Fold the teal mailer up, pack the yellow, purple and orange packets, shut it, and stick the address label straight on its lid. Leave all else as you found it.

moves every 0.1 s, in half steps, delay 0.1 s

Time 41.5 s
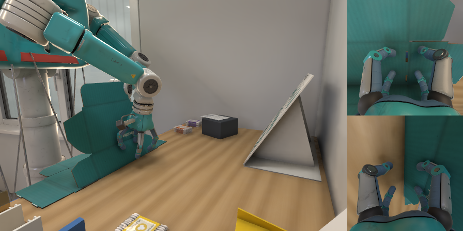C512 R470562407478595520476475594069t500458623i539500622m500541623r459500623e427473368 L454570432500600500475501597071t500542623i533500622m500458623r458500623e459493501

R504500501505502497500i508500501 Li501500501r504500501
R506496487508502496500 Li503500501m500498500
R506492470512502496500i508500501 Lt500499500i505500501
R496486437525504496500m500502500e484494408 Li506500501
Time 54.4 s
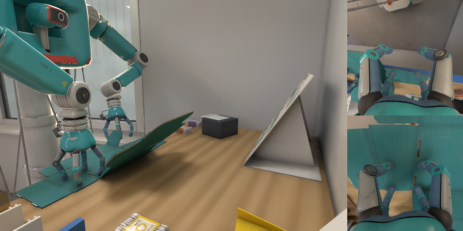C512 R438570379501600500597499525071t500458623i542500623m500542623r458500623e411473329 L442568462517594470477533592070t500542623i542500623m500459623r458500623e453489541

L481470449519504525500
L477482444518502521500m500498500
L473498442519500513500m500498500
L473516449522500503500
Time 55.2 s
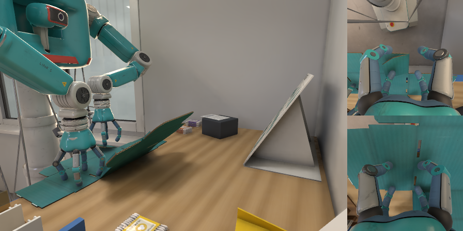C512 R438570379501600500597499525070t500458623i542500623m500542623r458500623e411473329 L432567444502600497475504597071t500542623i542500623m500458623r458500623e460493510

Ri505500501
hold
Rm500498500 L502498501t500501501i501500500m500498500r498500500
L503486505498500499500
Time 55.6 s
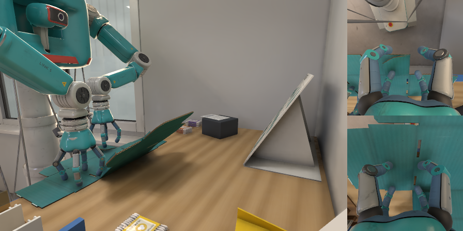C512 R438570379501600500597499525070t500458623i542500623m500541623r458500623e411473329 L432568444503600498475502597073t500542623i542500623m500457623r458500623e459493508

L507466511494500498500t500501500e517482518
Rm500499500 L508444513488500498500t500503500i503500500m500496500r497500500e523472533
L508428513484500499500t500501500i501500500m500498500r499500500e523466546
L504436508477500492500t500505500i505500500m500495500r495500500
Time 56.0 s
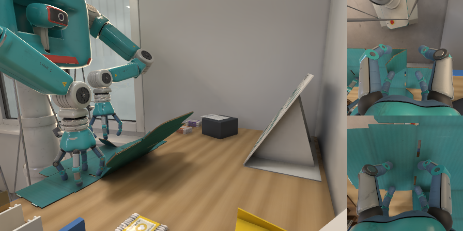C512 R438570379501600500597499525070t500458623i542500623m500541623r458500623e411473329 L433560446504600492475509596077t500545623i544500623m500454623r456500623e462490512

Rr494500502 L495460496473500485500t500501500i502500500m500500499r498500500
L472488470469500473500t500506500i507500500m500495500r493500500
L449506437462500462500
Rm500500501 L444526427458498456500e425582458
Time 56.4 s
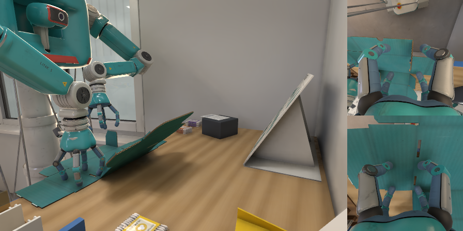C512 R438570379501600500597499525070t500458623i542500623m500541623r458500623e411473329 L430553442519594471478533592085t500549623i549500623m500451623r451500623e461490518

L460552436460496455500e423572466
L477572454465498459500e425558477
L487582468469500466500e431546485
L501570479480500478500e451530488
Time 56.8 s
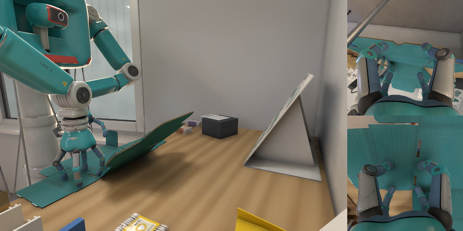C512 R438570379501600500597499525070t500458623i542500623m500541623r458500623e411473329 L424565429547572449491561579090t500551623i551500623m500448623r449500623e445505511

Rm500501500 L516544484491500491500
Rr494500501 L524520485
L525508487
L515500492
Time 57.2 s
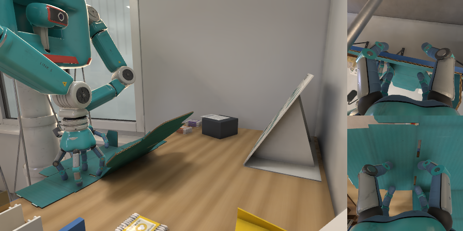C512 R438570379501600500597499525070t500458623i542500623m500541623r458500623e411473329 L427573425552565444495567574090t500551623i551500623m500448623r448500623e439509509

L508498496
Rm500502500 L503498499
hold
hold
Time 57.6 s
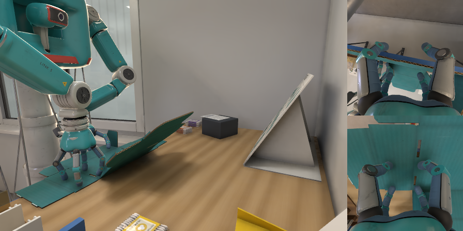C512 R438570379501600500597499525070t500458623i542500623m500541623r458500623e411473329 L428573425551565444495567574090t500551623i551500623m500448623r448500623e440509508

L503496499502500501500
L508490496
L511478493506500508500
Rm500503500 L511466493513498517500
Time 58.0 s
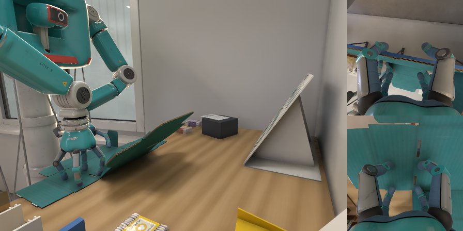C512 R438570379501600500597499525070t500458623i542500623m500541623r458500623e411473329 L429572424551566445495566575090t500551623i552500623m500448623r448500623e440508508

L513462492519496525500e540474486
L519468487519494532500i498500500
Ri504500501 L523476482518490534500i497500500
L525480481521488532500i496500500
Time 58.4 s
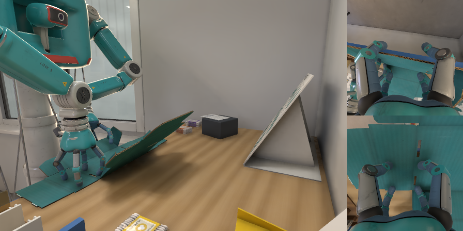C512 R438570379501600500597499525070t500458623i542500623m500541623r458500623e411473329 L431566423537582456481553583090t500551623i555500623m500448623r448500623e448503506

L527488482523488531500i495500501
Rr494500501 L528496480527488528500i495500501
L528502480529488527500i494500501
L525508483530488525500
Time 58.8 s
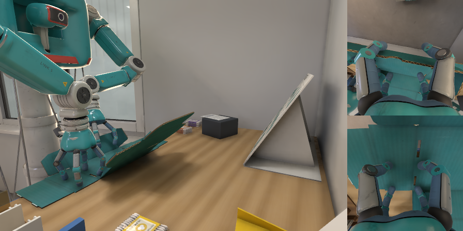C512 R438570380501600500597499525071t500458623i542500623m500542623r458500623e411473329 L435565421521594474466532589090t500551623i554500623m500448623r448500623e453499500

Rm500503501 L522516486530490525500i494500501
L518524489528492522500
L516526491521494518500i495500500
L518524491513496511500
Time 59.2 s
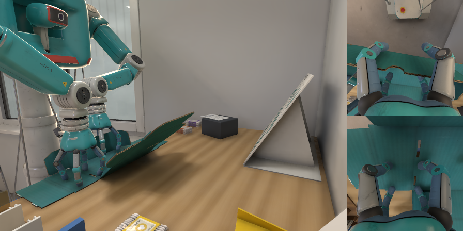C512 R438570380501600500597499525071t500458623i542500623m500542623r458500623e411473329 L438568419505600494458507591090t500551623i551500623m500448623r448500623e453496491

L518518491509498505500
L515514494508498503500
L512514496i499500501
Li500500501m500499500
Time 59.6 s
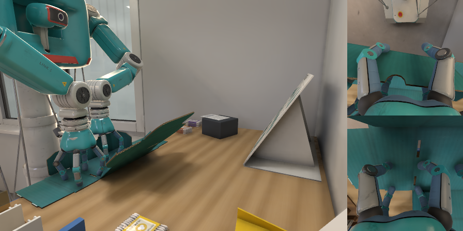C512 R438570379501600500597499525071t500458623i542500623m500542623r458500623e411473329 L439570418501600499458501591089t500552623i548500623m500450623r449500623e452496486

Ri505500501m500503500
Li501500500
Lm500498501
R497510497 Lm500497501r499500501
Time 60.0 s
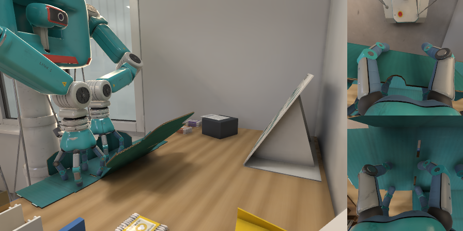C512 R438570379501600500597499525071t500458623i542500623m500542623r458500623e411473329 L439570417501600499458502591088t500552623i550500624m500450623r449500623e452496486

R496502499 L508514501i501500500
R489490496509500497500r495500501 L508514501
R480474491523500489500 L508514501503498503500m500496501
R460472480534500482500i498500499r502500500
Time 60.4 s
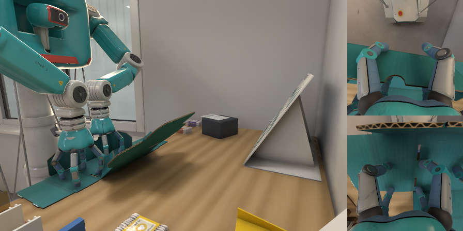C512 R437569379503600504597496525073t500458623i546500624m500544623r453500624e409472327 L440570417502600499458502591088t500552623i551500623m500450623r449500623e452496486

R437484466539500479500i496500499m500499500r504500499 Lm500496501
R428494451529502482500m500498500r505500499 Li500500499r498500501
R431498437513500492500e415476444 Lm500495500
R434498452e439478463
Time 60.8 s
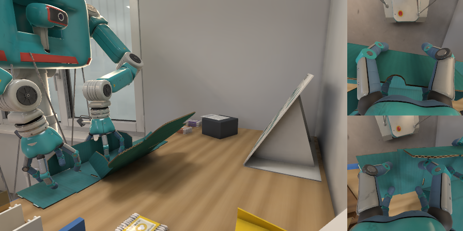C512 R424566371516595526595478521072t500458623i543500623m500543623r457500623e390469310 L440570417502600499457502590088t500552623i551500623m500450623r449500623e452496486

R432498488502500501500m500499500e448498478
R447500525 Lm500494500
R477500545 Lr497500502
R509498547 Li500500501
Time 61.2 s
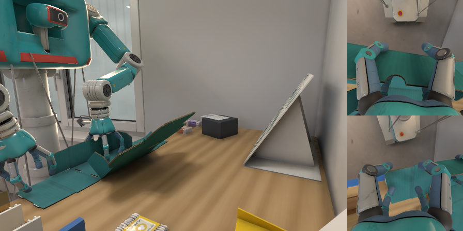C512 R412566371516595527595478522071t500458623i543500623m500543623r458500623e379469305 L440570417502600499457502590088t500552623i552500622m500450623r449500623e452496486

R535498533
R554500510
R566500491 Lr496500501
R566498497 Li499500500
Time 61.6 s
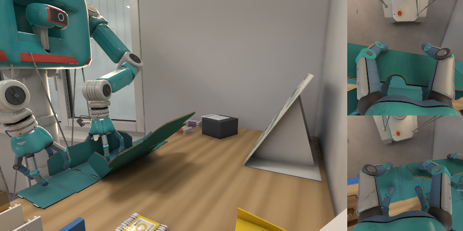C512 R420566376516595527595478521071t500458623i543500623m500543623r458500623e384472309 L440570417502600500457501590092t500551623i552500623m500446623r450500624e452496485

R561498518 Lm500499501
R551498538e548508533 Lm500501501
R539498547 Lm500502501r496500501
R528498549 Li499500500
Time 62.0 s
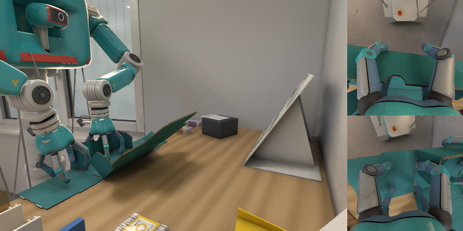C512 R431566380516595527595478522071t500458623i540500623m500542623r458500623e394472314 L440570417502600500457501590093t500551623i552500623m500445623r449500624e452496485

R515498549 Lm500503500
R506498540i504500500 Lm500504500r495500500
R497498527
R495500515i504500500 Lm500505500
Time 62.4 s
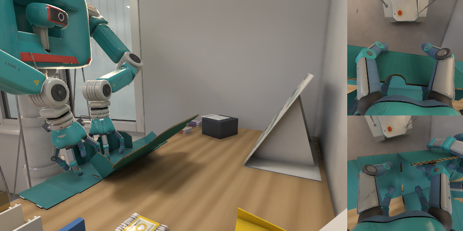C512 R434566389516595527595478521071t500458623i539500623m500542623r458500623e399475320 L440570417502600499457501590093t500551623i552500623m500445623r448500623e452496485

Ri506500501 L504514506
R496500501i508500501
R497498491 Lm500505501r498500501
R493496470i508500500
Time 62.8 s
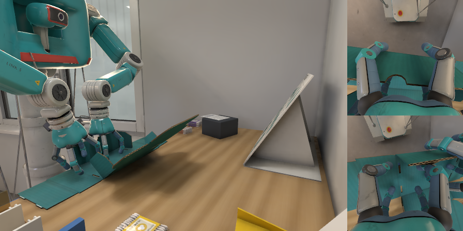C512 R434566389516595527595478521071t500458623i540500624m500542623r458500623e399476320 L440570417502600499458502591091t500551623i552500623m500447623r447500623e452496486

R485494444i506500499
R482488439496492499500 Lr498500501
R482482452492484497500e492460474 Lm500505501
R491468472485466495500i498500500 Lr499500501
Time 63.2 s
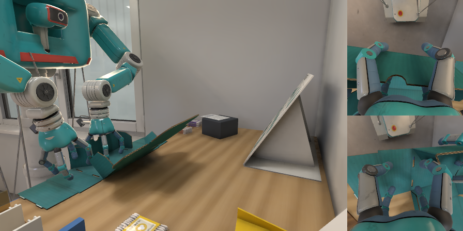C512 R431564379515595526594478525071t500458623i547500623m500542623r458500623e395471315 L440570417502600499458502591091t500551623i551500623m500447623r447500623e452496485

R501450490478446490500i496500500 Lm500505500
R509436503474434489500i496500500 Lm500506500
R513432506472430490500i497500500 Lr500500501
R518442504473430493500
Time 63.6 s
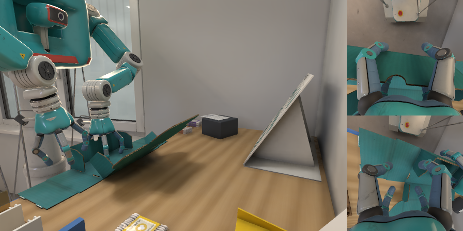C512 R431553377514598516575479563071t500458623i544500623m500542623r458500623e402460314 L440570417502600499457502590090t500551623i551500623m500448623r448500623e452496485

R520460503477428494500e558434534
R528474499481428500500e557442544
R537484496484428505500e554442547
R551488494487426508500e550450553 Le500500500
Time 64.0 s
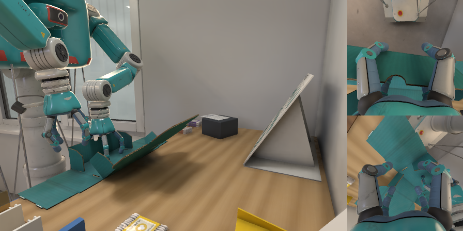C512 R436545377511599506531491595071t500458623i543500623m500542623r458500623e414446321 L440570417502600499457502590089t500551623i551500623m500449623r448500623e452496485

R558492492486426510500 Lm500504501
R554494491489438509500 Lr500500501
R540496494492456506500
R523498495495474503500
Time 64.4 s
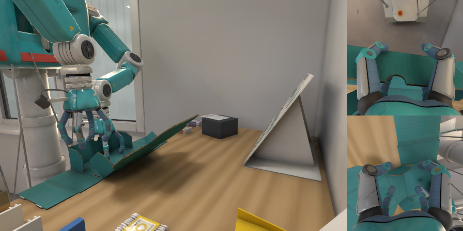C512 R447544376503600500483500599071t500458623i543500623m500542623r458500623e423437332 L440570417502600499457502590089t500552623i551500623m500449623r448500623e453495485

R509498497
hold
Lm500503501
Rt500501500i499500500m500499500r501500500
R504502499501500503500t500503500i495500500m500495500r505500500
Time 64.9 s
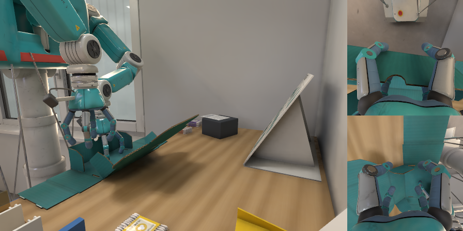C512 R449544375502600499476502597071t500458623i543500623m500542623r458500623e424437334 L440570417502600499457502590089t500552623i551500623m500449623r448500623e453495485

R511508499503498503500t500508499i488500498m500488498r512500498
R520516498506498508500t500501500i498500500m500498500r502500500
R527524496506498513500t500508499i490500498m500490498r510500498 Lm500502501
R528528499508496513500t500502501i499500501m500500501r500500501
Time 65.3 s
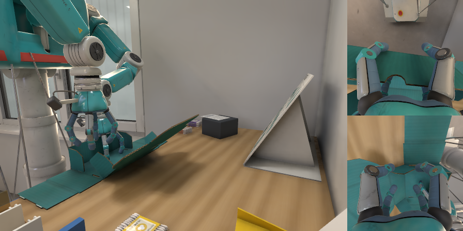C512 R451546375499600501475499597058t500463623i535500622m500535622r465500622e424439334 L440570417502600499457502590089t500552623i551500623m500449623r448500623e453495485

R523532499510496514500t500506499i492500499m500491499r508500499
R517532499508498513500t500502501i498500501m500498501r502500501
R510534501505498510500t500504499i494500499m500494499r506500499 Lr501500501
R504534506504498508500t500509498i488500497m500489497r511500497e503536518
